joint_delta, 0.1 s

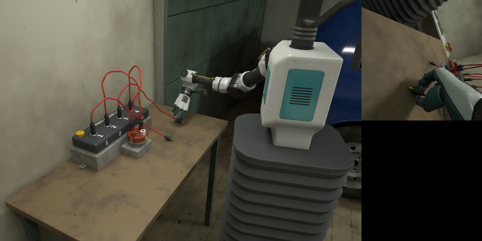R joints 27 43 57 80 -93 -127, 450 -468 847, 38 7 -92, -16 99 0, 15, tips 15 30 124, 24 60 125, 6 60 125, -10 40 66, -21 39 60. Torso joints 409. Base. Camera 182 881 1567, 16 -87 -47, -98 -20 3

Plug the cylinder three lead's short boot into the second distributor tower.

R500500500500500500501t500497500i500501500m500495500r500500500l500500500 B500500500
